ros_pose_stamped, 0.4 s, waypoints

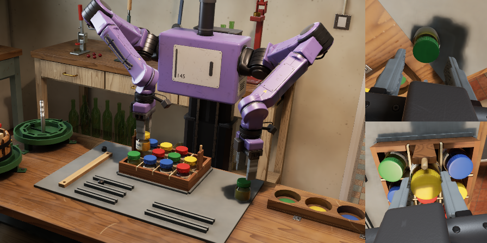R 428 -72 136, 0 0 -100, -100 -8 0, 43. L 482 318 108, 0 0 -100, -74 -68 0, 60. Base. Camera 1813 606 789, -87 -34 -36, -38 92 6
right_pose: {position: {x: 0.4278, y: -0.0725, z: 0.1355}, orientation: {x: -0.737, y: 0.676, z: 0.000, w: 0.000}}
right_gripper: {position: 0.0430}
left_pose: {position: {x: 0.4821, y: 0.3175, z: 0.1085}, orientation: {x: 0.916, y: -0.402, z: 0.001, w: 0.001}}
left_gripper: {position: 0.0598}
base: {forward: 0.0000, left: 0.0000, turn_left: 0.000}

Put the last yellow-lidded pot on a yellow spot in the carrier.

right_pose: {position: {x: 0.4280, y: -0.0726, z: 0.1272}, orientation: {x: -0.736, y: 0.677, z: -0.001, w: 0.001}}
right_gripper: {position: 0.0330}
left_pose: {position: {x: 0.4819, y: 0.3175, z: 0.1085}, orientation: {x: 0.916, y: -0.402, z: 0.001, w: 0.001}}
